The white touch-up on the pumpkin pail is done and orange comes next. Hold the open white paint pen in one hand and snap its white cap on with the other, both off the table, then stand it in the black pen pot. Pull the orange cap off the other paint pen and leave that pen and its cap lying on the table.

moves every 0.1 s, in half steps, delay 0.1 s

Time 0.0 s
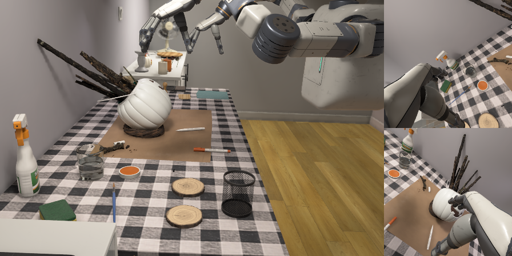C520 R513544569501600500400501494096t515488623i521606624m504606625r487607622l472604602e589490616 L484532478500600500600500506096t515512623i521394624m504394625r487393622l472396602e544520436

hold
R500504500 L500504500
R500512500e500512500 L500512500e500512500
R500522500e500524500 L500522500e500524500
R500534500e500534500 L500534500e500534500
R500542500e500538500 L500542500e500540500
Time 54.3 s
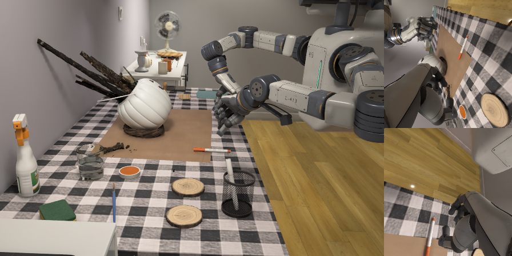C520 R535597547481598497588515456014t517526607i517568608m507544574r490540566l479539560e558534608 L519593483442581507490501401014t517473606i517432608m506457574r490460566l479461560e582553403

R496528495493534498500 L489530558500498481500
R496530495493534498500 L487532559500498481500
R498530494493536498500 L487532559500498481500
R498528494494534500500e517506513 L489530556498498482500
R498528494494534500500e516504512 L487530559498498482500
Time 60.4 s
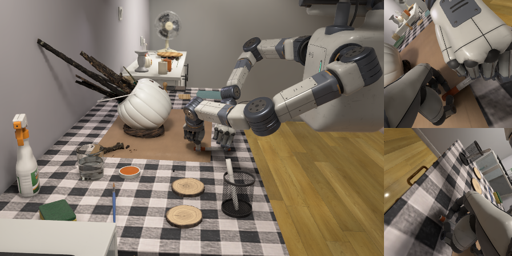C520 R534630539482598497499496400001t517534607i518556609m507545563r490542557l478542551e567546614 L508631539500600503499503400003t519468608i519445609m506456567r490458560l478460554e548572465

R511502501 L483498499
R513502500 L481500500t498487491i503517488r500500499
R516502499 L479498500
R516502499 L475498502e493484519
R519502500 L471500501t498486490i504517488m500500499e490476526
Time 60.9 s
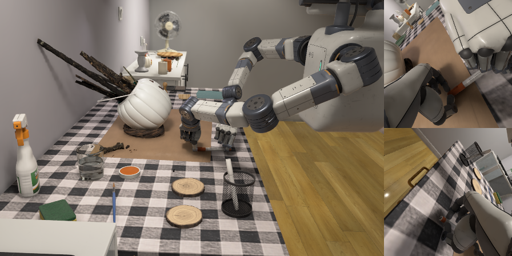C520 R536630539482598497498496400001t516534608i519555609m507545563r490543556l478542551e568546614 L504631539500600503499503400000t519464606i520452605m506456567r490458559l478460554e547570469

R519504500 L471502501t501485491i503512492l500500499e492476534
R511506501t505527479 L482504502t501484492m500500499r500499499e497484528
R506508500 L490508501i503512492m500500499e500492519
R502506499 Lt501483490i503513490
L497502499t502482489i503514489m500500499r500500499l501499500
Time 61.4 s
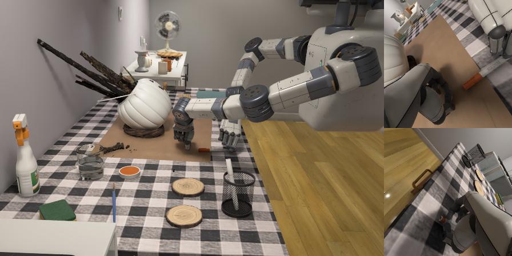C520 R539631539482598497498497400001t516534608i519555609m507545563r490543556l478542551e569547615 L499632539500600503500503400000t518462605i520452606m506456566r490458558l478460553e546566475

Ll501499499
Lt502482488m500500499r500500499
L500500500t502486491i503511491m500500498r500500498l500500499
R500494500 L500494500t501490493i502506493m500500499r500500499
R500488500498500501500 L500488500t500501498i500493499m500500502r500501502l500500502
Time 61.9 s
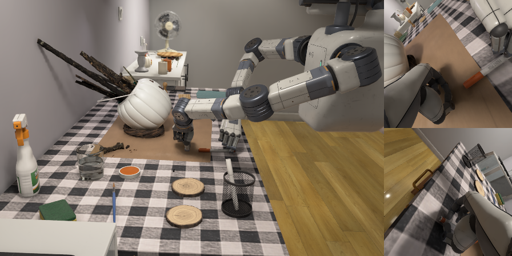C520 R539630539482598497498496400001t516534608i519555609m507545563r490543556l478542551e569547615 L499631539500600503500503400000t518461605i520451605m506456564r490458557l478459552e546566475

R498484501491500499500 L503484497504500501500t499512502i498480502m500501508r500502507l500501504
R497484503482500497500t506527479i506477482 L505484496511500501500t499514501i498479503m500501506r500501505l501502507
R495486504476500497500 L508488498515500500500t499514503i498484503m500500506
R493490504472500498500 L511490496516500499500t499506500m500500504r500500502
R493492504470500499500 L511490494517498501500i499499500r500500502l500500502e502514461
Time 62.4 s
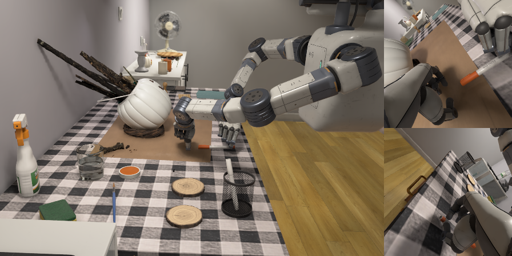C520 R538627539484596477498476403001t518533609i519554608m507545563r490543556l478542551e575548618 L501628538500599515500515401018t517476606i518430608m506457573r490459563l479461559e546569467

R495490504468500500500 L509490495517498501500e505510465
R495488504468498500500 L511492496516500499500r500500502
R492488502468500500500t504528477i505478483 L511490496516500499500i500501500
R494492500475500500500 L518492496513500500500
R496496501485500500500 L525496498509500501500t500499501i500501500
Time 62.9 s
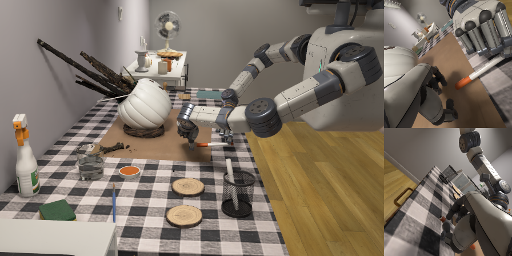C520 R536624539485587452498452413001t518533609i519555609m507545563r490543556l478542551e580554618 L505625538499596528500528404017t517476606i517431608m506457574r490459565l479461560e549573458

R498498501494500500500 L534500500
L537500503
L537500503
R502500499 L530500501
L519500500
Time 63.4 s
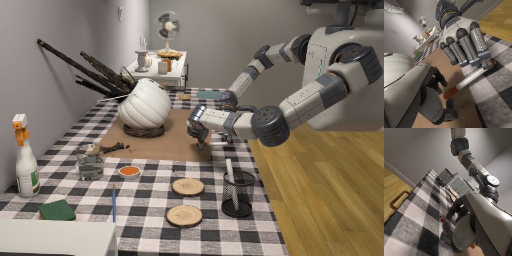C520 R536623539485586451498450413001t518533609i519555609m507545563r490543556l478542551e580554618 L513625538499596529500529404016t517475607i517431608m506457574r490459565l479461560e551575451

L508500499
hold
hold
L499506504500504494500t500498500
L501510510501508489500t500498499i500503499l500500499
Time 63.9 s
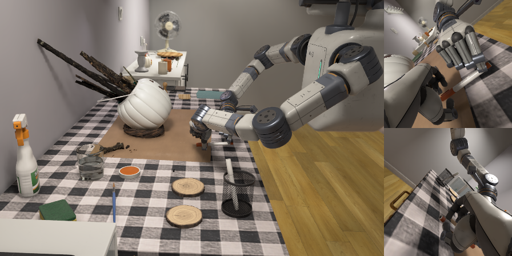C520 R536623539485586451498450413001t518533609i519555609m507545563r490543556l478542551e580554618 L514626539503596529499530404015t517474607i517431608m506457574r490459565l479461560e551575451

L501512510501508489500t500497500i500503500l501500500
L503512510501508489500t500498499i500504499l500500499
Lt500499500i500501500l500500501
Lt500498499i500503499l500500499
Lt500501500i500499500l500500501
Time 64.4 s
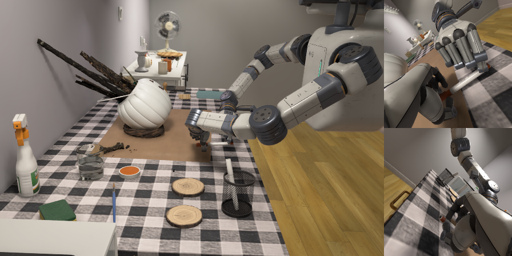C520 R536623539485586451498450413001t518533609i519555609m507545563r490543556l478542551e580554618 L515628540510595530497530405010t517471606i518435607m507457574r490459566l479461559e551576457

Lt500497500i500504500
Lt500497501i500504501
Rt504528476i505479484
Lt501497500i501505500
Lt501497500i501505500
Lt501501500i501505500
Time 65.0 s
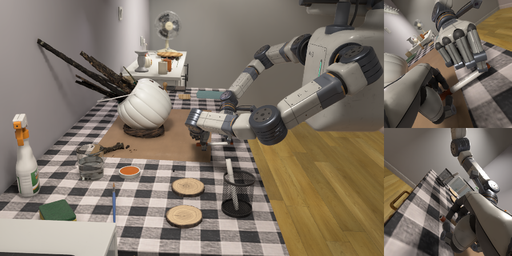C520 R536623539485586451498450413001t518533609i519555609m507545563r490543556l478542551e580554618 L515628540509595529497530405003t518467607i519442608m507457574r490459566l478461560e551576457

Lt500503500i501505500
Lt500500499i500502499l500500499
Lt500495498i500504497m500500498r500500498l500500498
Lt501490496i501506495m500500497r500500497l501500497
Li502508495m500500497
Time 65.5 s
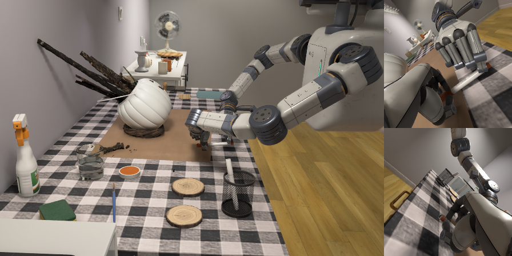C520 R536623539485586451498450413001t520534608i518555609m507545563r490543556l478542551e580554618 L515628540509595529497530405003t518467607i518443608m507457572r490459564l478461558e551576457

Lt500490495i502510494m500500497r500500497l501499497
Rt502526477i506477481 Li502511494m500500497r500500497
Lm500500497l500500498
Rt502525479i506476480 L500500500m500500497r500500497l500500498
Rt502526477i507474478 Lt501483490i502516489m500500497l500500498
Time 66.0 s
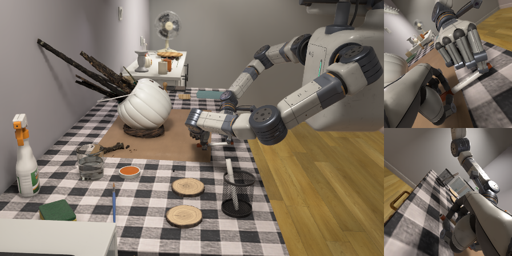C520 R536623539485586451498450413000t520535607i518556611m507545563r490543556l478542551e580554618 L515628541509595530497530405002t519467607i520443608m507457568r490460560l479460555e551576457

Ri507474477 Lt502475483i504523482m500500497r500499498l500499498
Rt502527477 Lt503473480i505525479r500499498l500499498
Lt504472479i506526478m500499498l500499498
Lm500499498r499499498
L497500499t504471478l500499499
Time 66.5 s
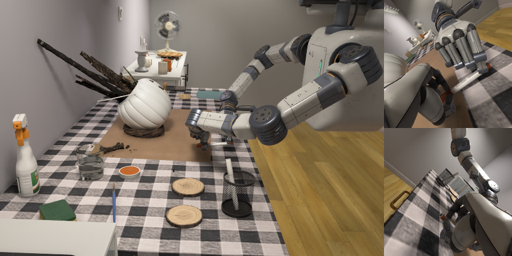C520 R536623539485586451498450413000t520536606i518557611m507545563r490543556l478542551e580554618 L515628540510595529497530405002t518467608i519443608m507456564r490458557l478459552e551576457

R502500499t502526478i507473476 L494500500m500499499r499499499
R506498500 L490500501
R510498499 L485500500
R512498498t503524482i508471473 L483500499t503471476i506525482r500499499
R508498499t503522486i506476480 L488500502t503473478i504517491
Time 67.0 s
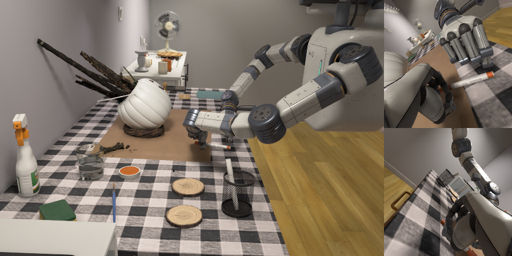C520 R538623539485586451498450413000t519542602i519551606m507545563r490543556l478542551e581554619 L513628540510595529497530405000t519459605i523461592m507455563r490458556l478458551e550575459

R508496499 L486500502t501485492i498499511r500499500
R508496499i505478482 L484500501t501486492i498496512m500501502r500500502l501501501
R506498500t504523483 L485500500t499500500i496486515m500501504r500501503l501501503
Rt504524483i506478480 L494500500t501498499m500501506r500502505l501502505
Rt504522483i506479481m500500499r499501499l500500499 Lm500501507r500502506l500502505
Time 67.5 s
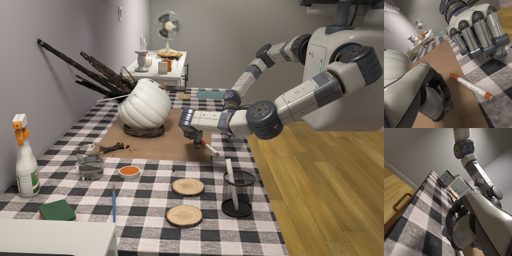C520 R539623539485586451498450413000t518542604i520550607m507545563r490543556l478542551e582553619 L509628541509595529497530405000t516460609i522460597m507456567r490458559l479459554e549574463

Rt503518486i505482484m500501497r499501498l500501498 L500500500m500500506r500501506l500501504
Rt502514490i504486488 Lm500500505r500501504l500501503
Rt501509493i503490492m500501497r500501498l500501498
Rt500504496i501495495m500501498r500501498l500501498 Lt501497496r500500501
Rt500499499i501499499m500501498r500501498 Lr500500501l501500501
Rt499496501i500503501m499500500r500501500l500501500
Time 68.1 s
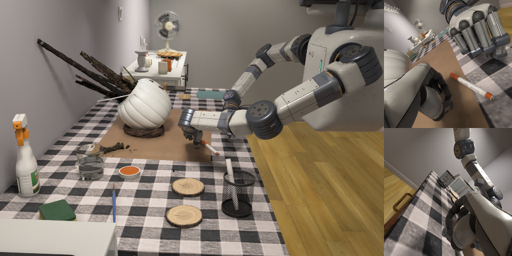C520 R539623539485586451498450413000t518541603i519551607m507546559r490544553l477543548e582553619 L509628541509595529497530405000t516460610i522458598m507456574r490460565l478461559e549574463

Rm500499504r500500503l501498503
Ri500502500m500498506r500499505l501498504
Rt501506497i502494495m500498507r500498505l501497505
Rt503517490i504484488 Lm499500501
Rt505525482i505478480m500500501r500500501l501500501
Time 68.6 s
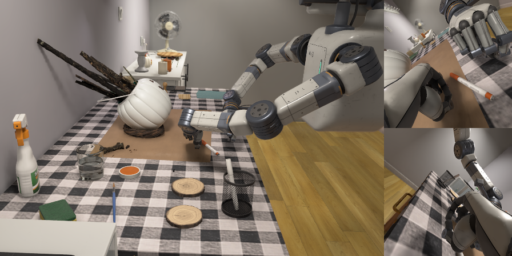C520 R539623539485586451498450413000t517541603i521550605m506544566r490542559l478540553e582553619 L509628541509595529497530405000t516460610i522458598m506457574r490460566l479461559e549574463

Rt504521485i503481485m500501497r500501498l500501498
Rt504517488i504484488m500500497
Rt503513491i503488491m500500497r500501498
Rt503508494i503492494m500501497r500501498l500501498
Rt502504497i502496497m500501497r500501498
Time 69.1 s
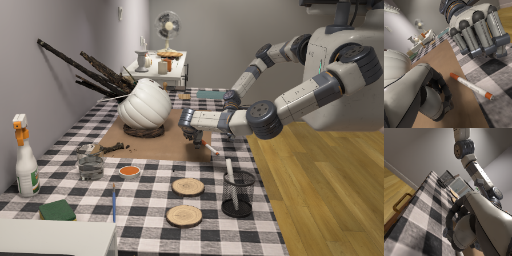C520 R539623539485586451498450413000t517541604i520550606m507545562r490543556l478542551e582553619 L509628541509595529497530405000t516460610i522458598m506457574r490460566l479461559e549574463

Rt501499500i501501500r500501498l500501498
Rt501497501i501503502
Rt500497501m500499503r500499502l501499502
Rm500499505r500498503l501498503
Rt501509495i501491494m500499506r500498504l501498504
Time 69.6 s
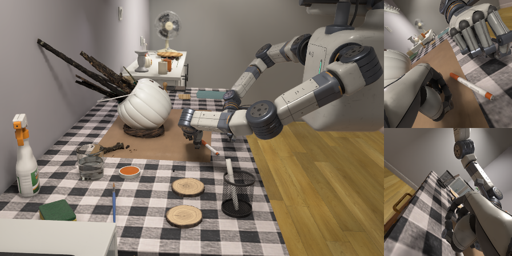C520 R539623539485586451498450413000t517538604i521553608m507544564r490542557l478541552e582553619 L509628541509595529497530405000t516460610i522458598m506457574r490460566l479461559e549574463

Rt503520487i503482485
Rt505524482i506479480m500501500r499500500l501500500
Rt504520486i505483485m500500497r500501497l500501498
Rt503515489i504486489m500500497
Rt502511492i503490492m500500497l500501498
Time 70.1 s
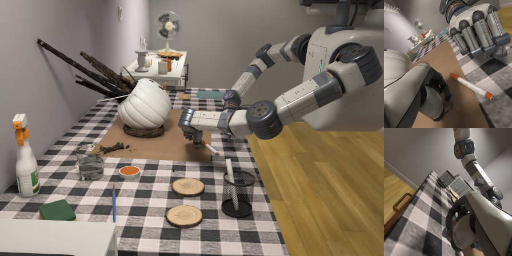C520 R539623539485586451498450413000t517541604i520551606m507544563r490543556l478541551e582553619 L509628541509595529497530405000t516460610i522458598m506457574r490460566l479461559e549574463

Rt501506495i502493495m500501497r500501498l500501498
Rt501502498i502498498r499501498
Rt500497501i501503501m500501497r499501498l500501498
Rm500500501r499500500l500500501
Rt500497501m500499504r500499503l501499503
Rt501508496i500492495m500499506r500498505l501498504
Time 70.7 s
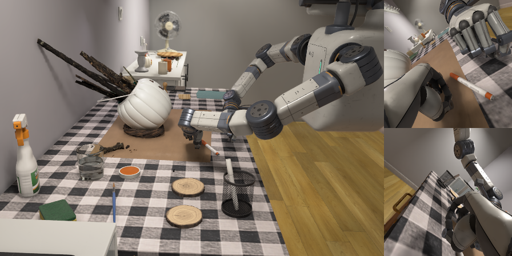C520 R539623539485586451498450413000t517538604i521553607m507545562r490543555l478542550e582553619 L509628541509595529497530405000t516460610i522458598m506457574r490460566l479461559e549574463

Rt500499502i499501502m500499513r501497511l501497509
Rt500500502i499502502l501498508
hold
Rt500501501i499500501
Rt500502501
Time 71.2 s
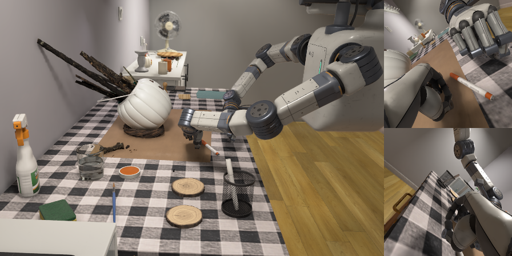C520 R539623539485586451498450413000t518539606i519554608m507544575r491540566l479539560e582553619 L509628541509595529497530405000t516460610i522458598m506457574r490460566l479461559e549574463

Rt500502501
Rt501504498i501495497m500500499
Rt502514490i503485489m500500497r499500497l500500498
Rt504523481i505478480l500500497
Rt504521484i505480483m500500497r500500497l501500497
Rt503516488i504485488m500500497r500500497l501501497
Rt502511492i503489492m500500497r500500497
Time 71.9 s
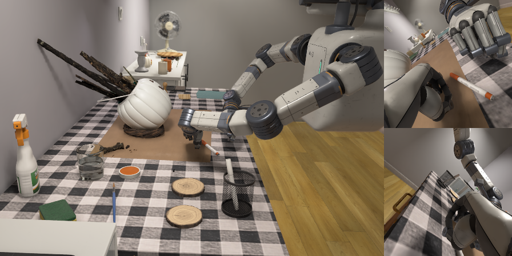C520 R539623539485586451498450413000t517542605i519551607m507544571r490540563l479539557e582553619 L509628541509595529497530405000t516460610i522458598m506457574r490460566l479461559e549574463

Rt501506495i502493495m500500497r500500497l500500498
Rt500501498i501498498m500500497r500500497l500500498
Rt500497500i500502500m500500497l500500498
Rm500500497r500501497l500501498
Rr500501499
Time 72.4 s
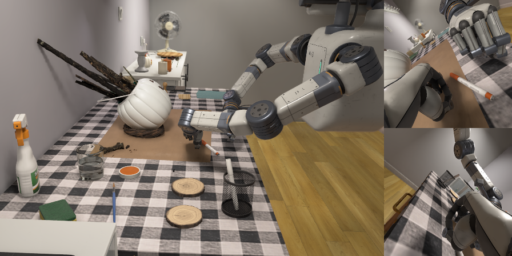C520 R539623539485586451498450413000t517540604i520552607m507544567r490540559l479540553e582553619 L509628541509595529497530405000t516460610i522458598m506457574r490460566l479461559e549574463

Rt501505497i502496497m499500500r500502501l500500501
Rt503516490i504486490m500500501
Rt504524482i505479482m500500501r499501500l500500501
Rt504521483m500501498r499501498l500501498
Rt504517487i505484487m500500497
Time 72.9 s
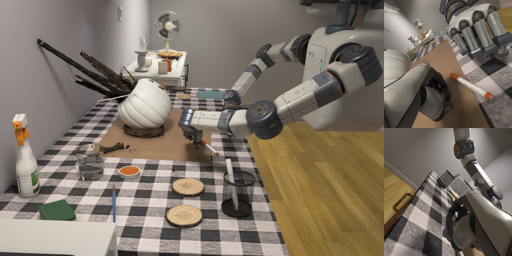C520 R539623539485586451498450413000t517542603i519551606m507544566r490542559l478540554e582553619 L509628541509595529497530405000t516460610i522458598m506457574r490460566l479461559e549574463

Rt503513491i504487491m500500497r500501497
Rt502509494i503491494m500500497l500501498
Rt501504497i502496497r500501498
Rt501499500i501500500m500501497r500501498l500501498
Rt501496501i501503502r500501498
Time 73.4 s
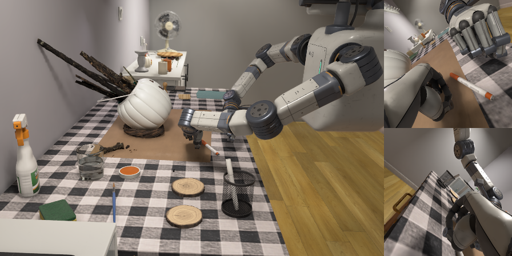C520 R539623539485586451498450413000t517541604i520551606m507545562r490543555l478542550e582553619 L509628541509595529497530405000t516460610i522458598m506457574r490460566l479461559e549574463

Rt500496501m500500502r500500501l501499501 Li498491509
Ri499502501m500499505r500499503l501499503
Rt501509495i501491494m500499506r500498505l501498504
Rt504520487i504482485r500499503
Rt505525482i506479481m500500501r500500501l501500500
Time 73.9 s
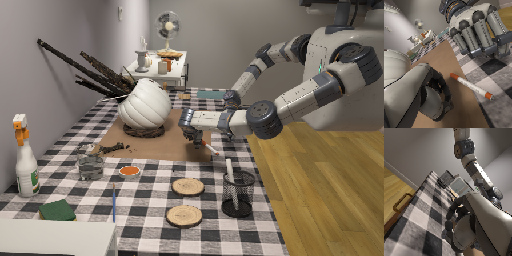C520 R539623539485586451498450413000t518540603i519551606m507544565r490542558l478541553e582553619 L509628541509595529497530405000t516460610i521458598m506457574r490460566l479461559e549574463

Rt504520486i505483486m500500497r500501497l500501498
Rt503515490i504487490
Rt502511493i503490493l500501498
Rt501506496i502494496m500501497r500501498l500501498
Rt500501499i501499499r500501498
